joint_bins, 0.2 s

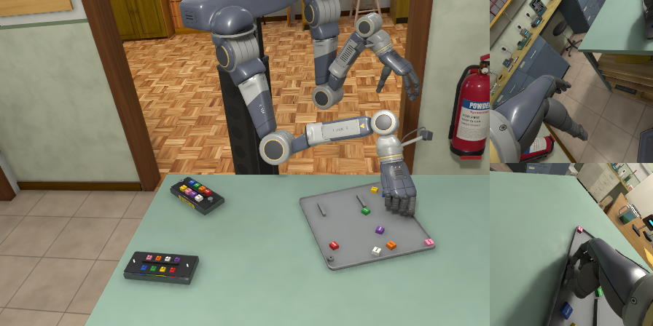R joints 10 36 -37 73 -12 -88 66, 591 -176 5, 0 0 -100, 75 -67 0, 2, tips 18 34 106, 18 59 108, 6 43 67, -10 40 60, -21 39 54. L joints -23 11 26 138 -3 -111 -6, 371 201 138, 0 0 -100, -100 0 0, 96, tips 15 12 123, 21 -106 124, 4 -106 125, -13 -107 122, -28 -104 102. Torso joints 558. Base. Camera 940 -1014 775, -62 56 -55, 72 68 -12

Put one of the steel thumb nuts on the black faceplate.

128 129 129 132 129 124 126 0 128 128 128 128 128 128 128 128 127 128 128 127 128 128 127 128 128 128 128 128 128 128 255 128 128 128 128 128 128 128 128 128 128 128 128 128 128 128 128 128 128 128
